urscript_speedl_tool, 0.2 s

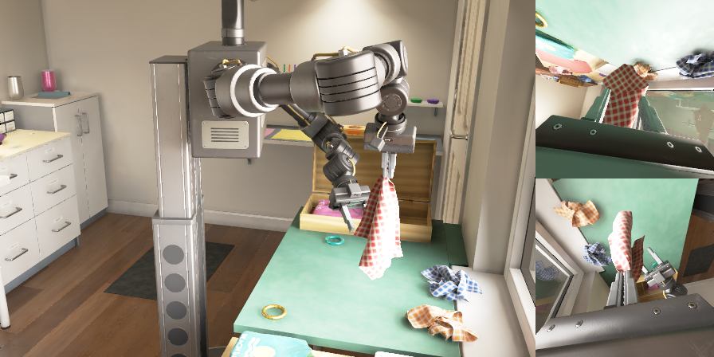R 288 373 1214, 10 94 33, -95 0 31, 2. L 258 566 1342, 22 53 -82, 97 -1 25, 50. Base. Camera 742, 0 31 95, 100 -1 0

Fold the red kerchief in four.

speedl(in_tool([0.011, -0.019, -0.005, 0.20, 0.02, 0.40]), a=5) # right
rq_move(247) # right
speedl(in_tool([0.005, 0.017, 0.007, -0.17, -0.15, -0.08]), a=5) # left
rq_move(140) # left
set_base([0.000, 0.000, 0.00])
